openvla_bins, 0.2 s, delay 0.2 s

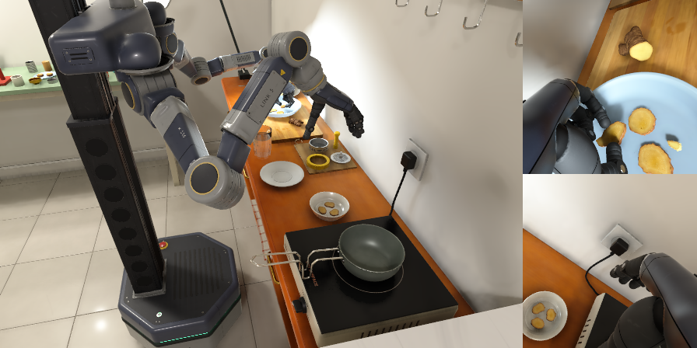R 167 -102 815, 2 81 58, 98 -13 15, 96, tips 15 -12 123, 21 106 124, 4 106 125, -13 107 122, -28 104 102. L 103 -305 1535, 3 81 59, -81 -33 49, 9, tips 18 -29 107, 18 -63 107, 6 -44 65, -10 -41 58, -21 -40 52. Base. Camera 688, -2 -81 -58

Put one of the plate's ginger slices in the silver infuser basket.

128 128 128 128 128 128 255 128 128 128 128 128 128 128 128 128 128 128 128 128 128 128 140 143 97 128 128 128 0 128 128 128 128 128 128 128 128 128 128 128 128 128 128 128 128 128 128
